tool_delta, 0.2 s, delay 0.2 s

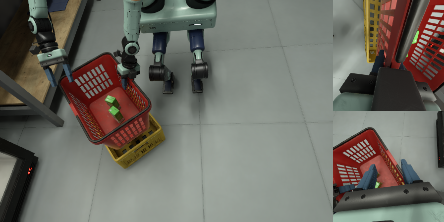R -518 641 530, 16 71 -69, -97 0 -23, 62. L -299 815 615, -31 92 -22, -75 -38 -54, 24. Camera 1191, -11 87 49, 99 13 0

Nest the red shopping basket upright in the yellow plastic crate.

R499503498499500501500 L498501498496500499476
